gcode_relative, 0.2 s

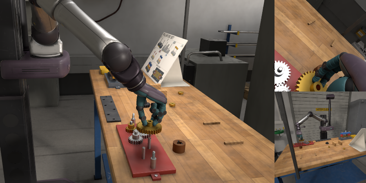R 401 -518 104, 1 1 -100, 99 16 1, 13, tips 15 30 124, 25 58 125, 7 58 125, -11 43 56, -22 42 51. Base. Camera 181 -1253 447, 22 92 -31, 97 -22 4

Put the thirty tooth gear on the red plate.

G91 G1 X0.0 Y-3.8 Z-11.0 A-0.4 B0.2 C-0.5 S0.3
